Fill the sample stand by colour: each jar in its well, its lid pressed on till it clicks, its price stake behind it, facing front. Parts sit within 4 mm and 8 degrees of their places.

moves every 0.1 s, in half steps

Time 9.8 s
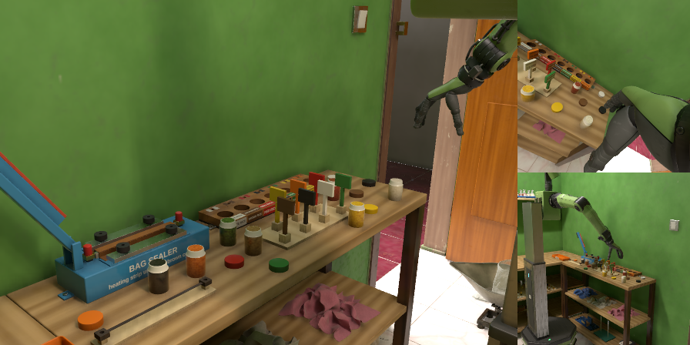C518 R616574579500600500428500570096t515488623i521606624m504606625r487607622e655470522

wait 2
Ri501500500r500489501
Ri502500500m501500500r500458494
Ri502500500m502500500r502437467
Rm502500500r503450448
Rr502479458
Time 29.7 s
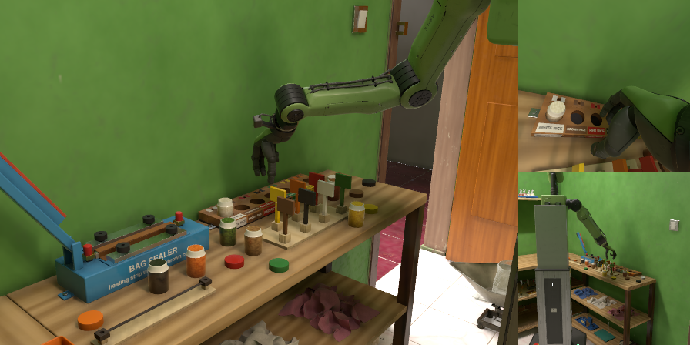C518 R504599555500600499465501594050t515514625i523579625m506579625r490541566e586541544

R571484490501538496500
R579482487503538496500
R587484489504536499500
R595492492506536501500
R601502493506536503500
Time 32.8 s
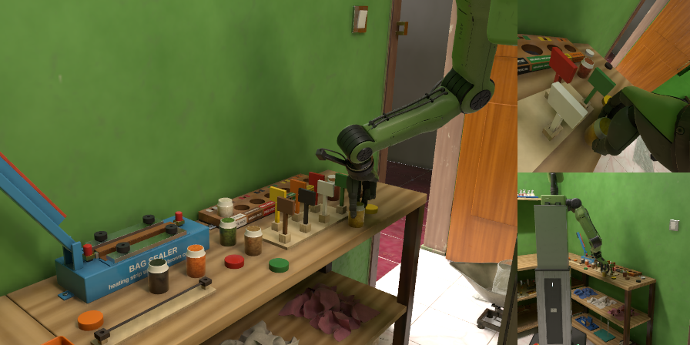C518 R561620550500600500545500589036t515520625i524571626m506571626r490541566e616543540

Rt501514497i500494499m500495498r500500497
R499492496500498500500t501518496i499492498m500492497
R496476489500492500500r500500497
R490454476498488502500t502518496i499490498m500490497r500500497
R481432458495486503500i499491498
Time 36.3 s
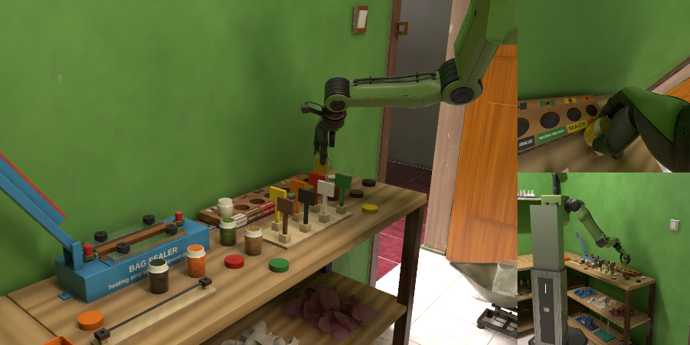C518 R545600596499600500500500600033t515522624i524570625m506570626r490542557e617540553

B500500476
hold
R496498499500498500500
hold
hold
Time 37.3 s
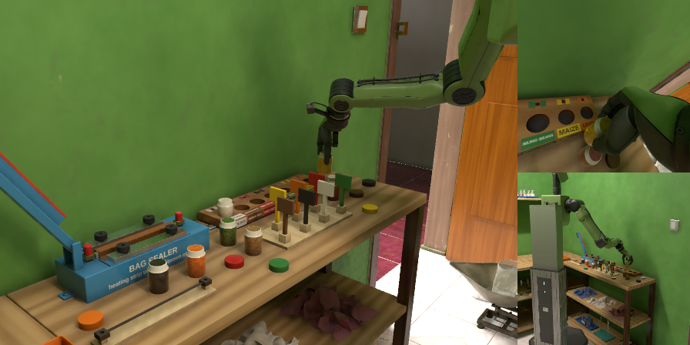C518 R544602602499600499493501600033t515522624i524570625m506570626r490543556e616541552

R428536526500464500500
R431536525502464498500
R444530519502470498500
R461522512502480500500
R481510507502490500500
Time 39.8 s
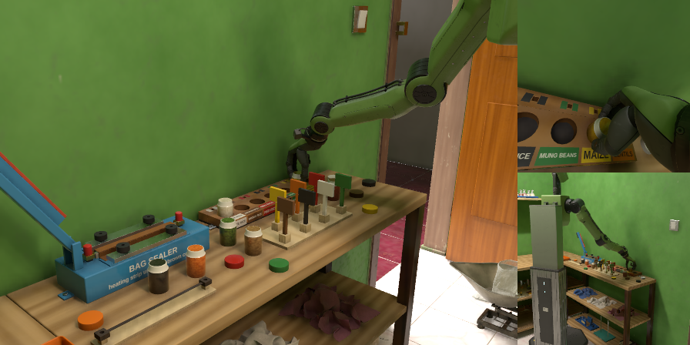C518 R528619608500600500458500591037t516519624i524571625m507571625r490543556e595541549

Rt500496500i500504500m500504500
Rt500494500i500507500m500508500r500498504
Rt499496500m500506500r500497506
Rr500498507
R500498498r500499506
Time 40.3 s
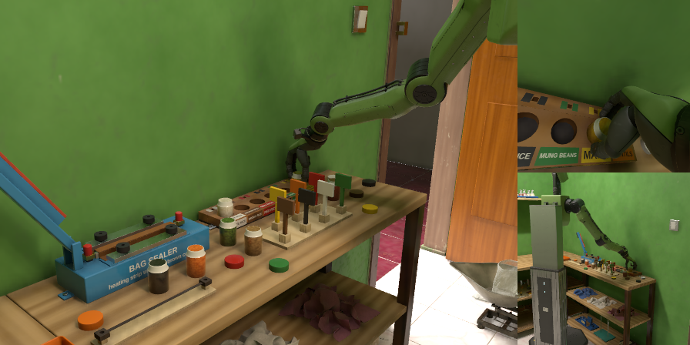C518 R528619608500600500458500591050t515514624i524579625m507579625r490541561e595541549

R500482498500504500500r500500504
R500466498500508500500t500501500
R495456495502506500500r500500501
R486456485502498500500
R470458462504484501500
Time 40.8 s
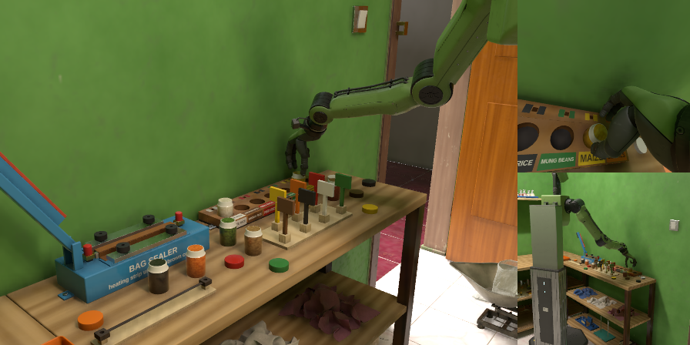C518 R527610607500600501461499592050t515514624i524579625m507580625r490540565e599541549

R456466440504472499500
R445478419502466498500
R443492409500466500500
R442500401498468500500
R444504401496468499500
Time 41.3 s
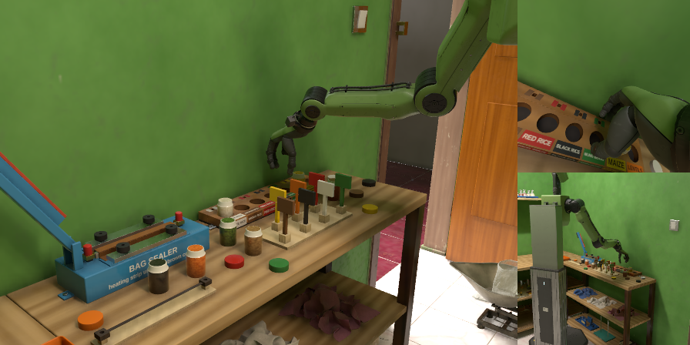C518 R513605586500600502437498577050t515514624i524579625m507580625r490540566e598546541

R444504401496468499500
R444502399496468499500
R442500399498468502500
R444502401498470500500
R444504401498470500500
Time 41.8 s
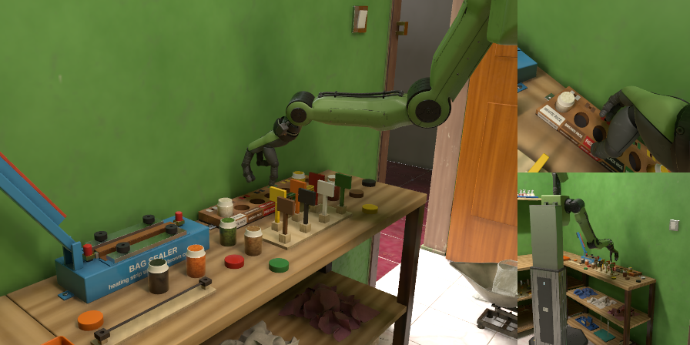C518 R499606560500600500417500556050t515514624i524579625m507580625r490540566e590549528

R442506401498470500500
R444508399498468498500
R449508398498468498500
R457510397500468500500
R467512399502468502500
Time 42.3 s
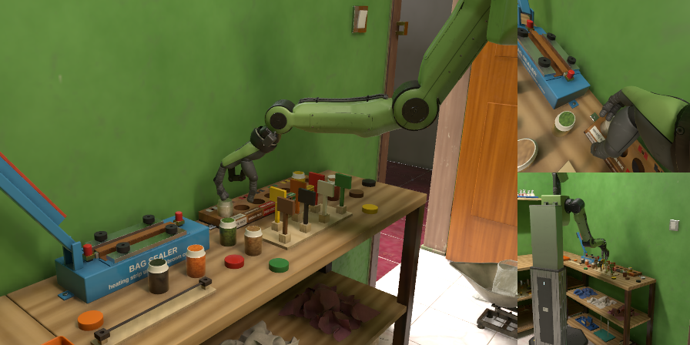C518 R486608537501600499405502533050t515514624i524579625m507580625r490540566e579548514

R480510417502474502500
R488506441502482502500
R493502468
hold
R498500498500500500500
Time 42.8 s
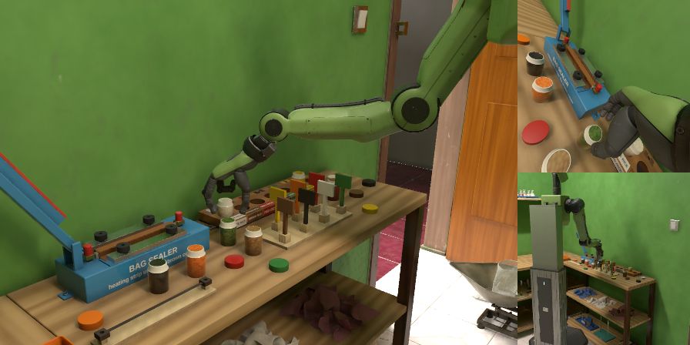C518 R481609521500600500401500516050t515514624i524579625m507580625r490540566e577548508

hold
R500502498
R500518498
R500534500
R500542500
R500540502t500504500i500496500m500496500
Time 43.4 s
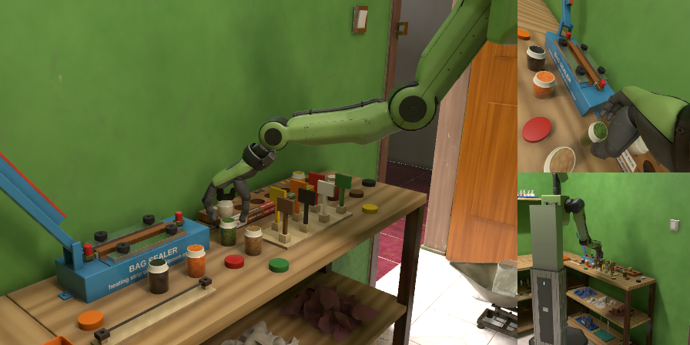C518 R481615521500600500401500516050t515514624i524579625m507580625r490540566e575547508

R500532500t500505500i500495500m500495500
R500520500t500505500i500495500m500495500
R500510500t500504500i500495500m500495500
Rt500504500i500495500m500495500
Rt500504500i500496500m500495500
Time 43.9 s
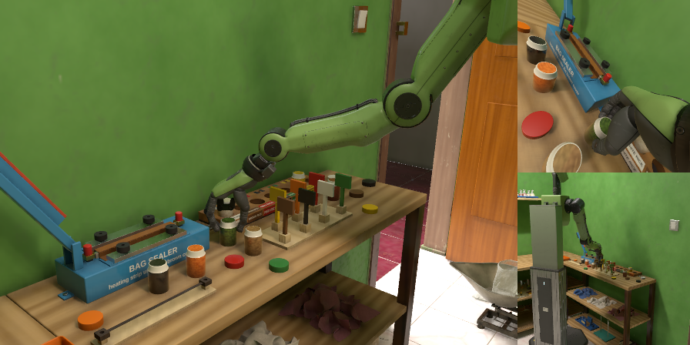C518 R481620521500600500401500516036t515520625i524571625m507572626r490540566e573546509

Rt500500499i500501500m500499500
Rt500507499i500498500m499497499
Rt501514497i499495499m499495498r500500497
R502498500t501518496i499492498m499492497
R505486509498504500500i499492498m500492497r500500497
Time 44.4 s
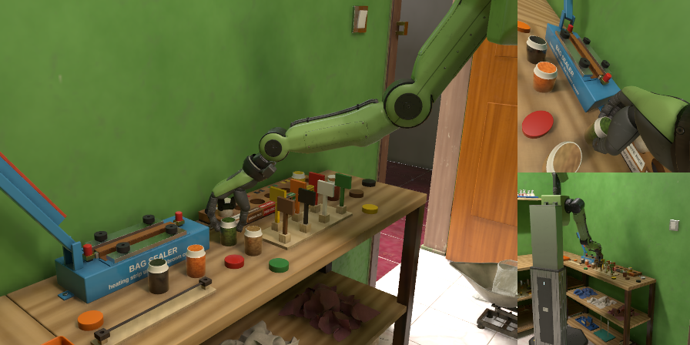C518 R482620521500600500401500516033t515523624i524571625m506571625r490540563e573546509

R510470522498508498500t501517496i499491498m500491497r500500497
R522456547496516497500
R535452569497526495500r500500497
R536460587497530495500r500501497
R532472597499530496500
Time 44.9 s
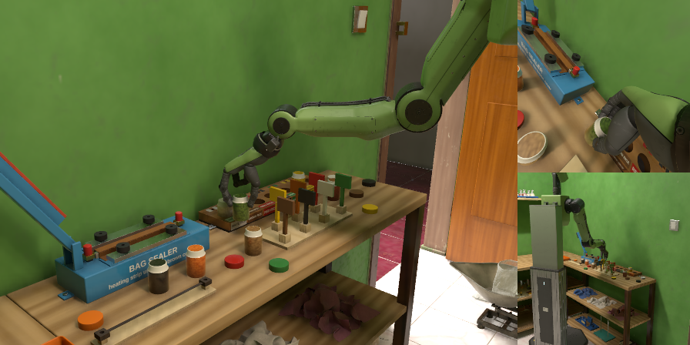C518 R488610535503600497406503533033t515522624i524570625m506571625r490541559e581549515

R536482600500530498500
R542486597502532500500r500501498
R551490594502530502500
R555490593504530503500
R557496593504528503500
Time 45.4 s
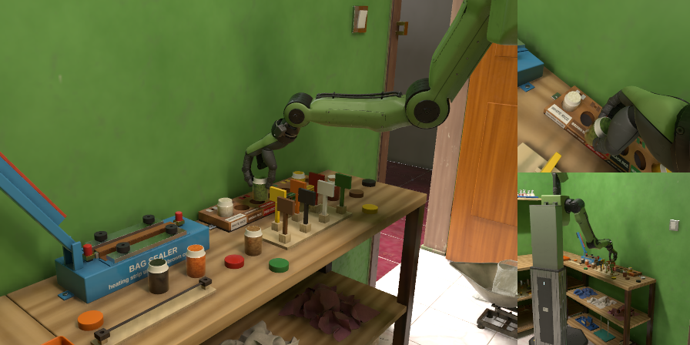C518 R501607562501600498420502560033t515522624i524570625m506571625r490542556e590549528

R553500594504528503500
R548504596504528501500
R548508598502530498500
R547510593502530500500
R543514589502530500500
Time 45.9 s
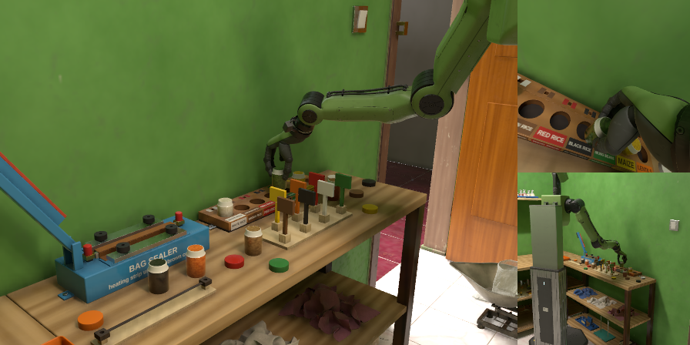C518 R514609587500600500439500579033t515522624i524570625m506571625r490542556e597546540

R534514571500524500500
R522510550500516500500
R512506524500508500500
Rt500517496r500501499
hold
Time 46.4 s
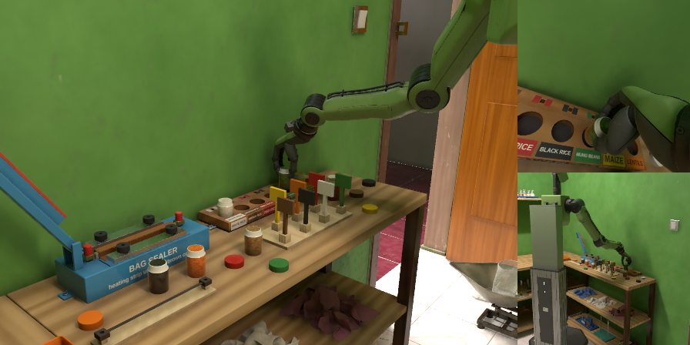C518 R518611596500600500447500585033t515522624i524570625m506571625r490543556e596544545

hold
hold
R500504502
R500508500500498500500
R498510500
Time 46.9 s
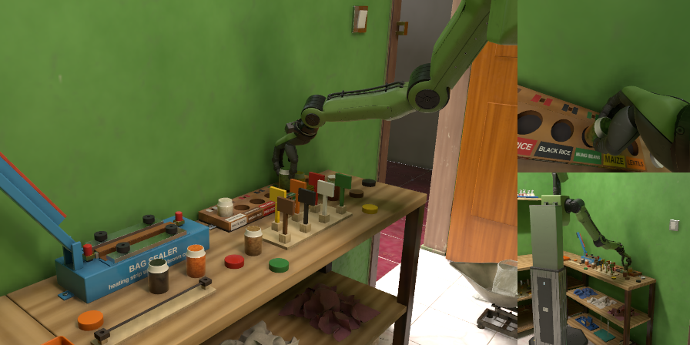C518 R518612596500600500447500585033t514522624i524570625m506571625r490543555e596543545

R500510500500496500500
R498510500
R500512498
R500510498500498500500
R500510500
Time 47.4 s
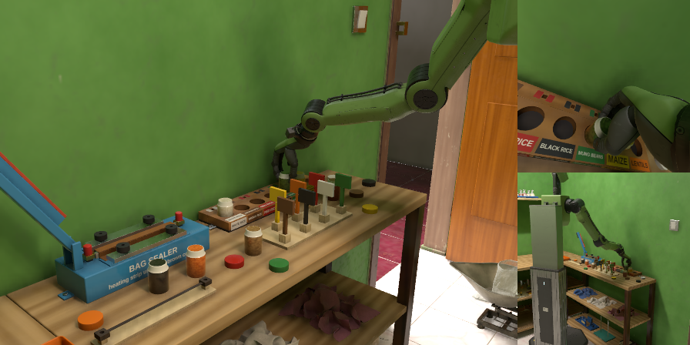C518 R518615596500600500445500584033t514522624i524570625m506571625r490543555e595543544

R500510500500498500500
R500510500500498500500
R500510500
R500510498500498500500t501513497i499493498m500493498
R500508498t500504500i500498500m500498500
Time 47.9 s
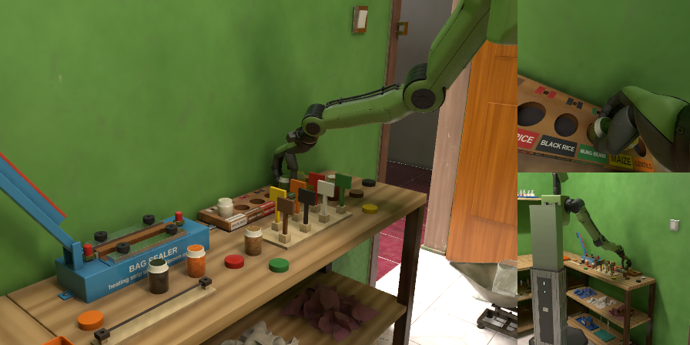C518 R518618596500600500443500582033t514522624i524570625m506571625r490543555e593543544

R500504500t500499500i500501500m500501500
Rt500498500i500502500m500502500
Rt500497500i500504500m500503500
Rt500496500i500504500m500504500
Rt500495500i500506500m500506500r500498504
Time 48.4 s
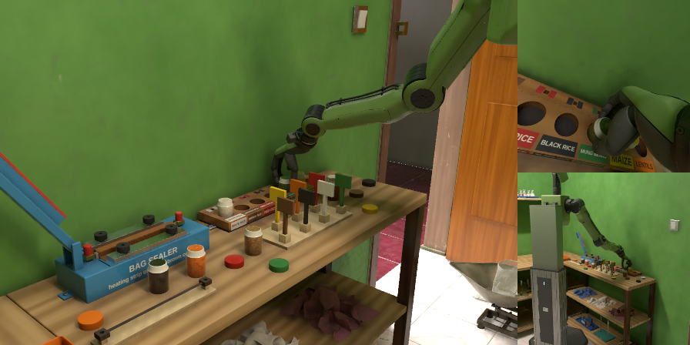C518 R518619596500600500443500582043t514517624i524575625m506575625r490543555e593543544

Rt501496500i500505500r500497506
Rr500497507
R500498500m500501500r500499506
R500484498500502500500r500500504
R500468498500504500500r500501503
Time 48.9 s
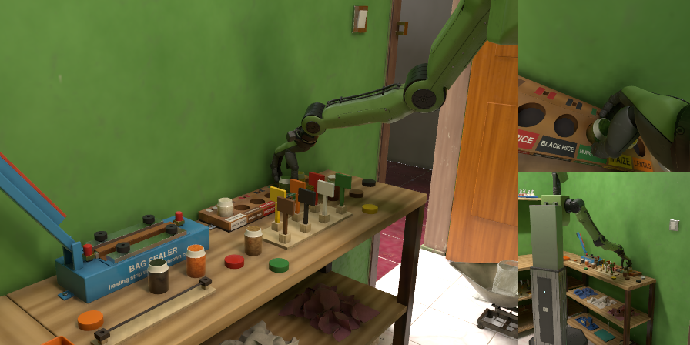C518 R518616596500600500444500583049t515514624i524579625m506579625r490540565e594543544

R499460496502504502500
R498458489r500500501
R492464466502494500500
R485470445502484500500
R488482441502482500500
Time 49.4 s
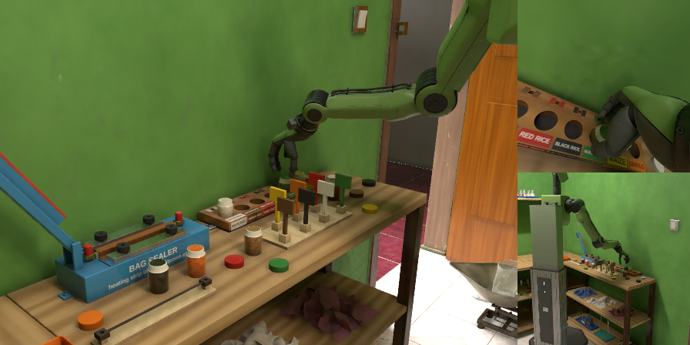C518 R516607588499600502439498579050t515514624i524579625m506579625r490540566e599545543

R492490454500486500500
R495496473
hold
R498502498
hold
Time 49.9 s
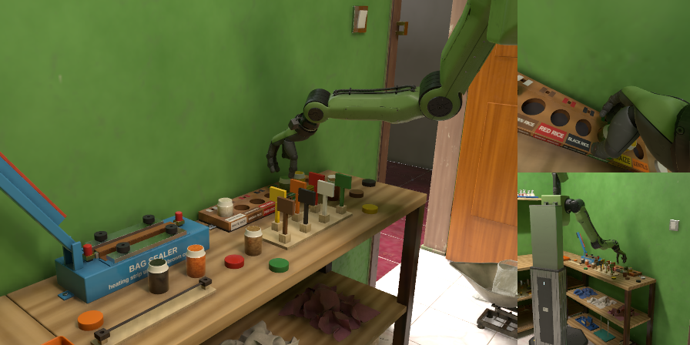C518 R515606583499600501436498577050t515514624i524579625m506579625r490540566e601547540

hold
hold
B500500504
B500500518
B500500537
R496500497 B500500553
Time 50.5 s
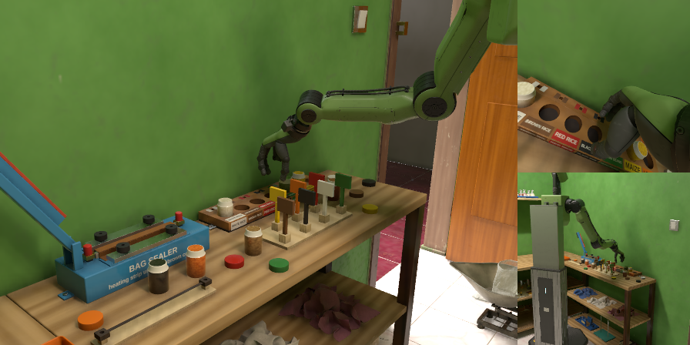C518 R507606575499600501431498572050t515514624i524579625m506579625r490540566e597547539

B500500561
B500500562
B500500554
B500500539
B500500520
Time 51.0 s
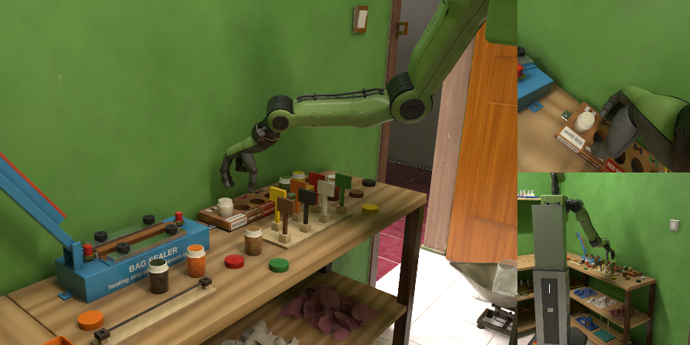C518 R487606552499600501419498559050t515514624i524579625m506579625r490540566e581547532

R502500502
R504500503
hold
hold
hold
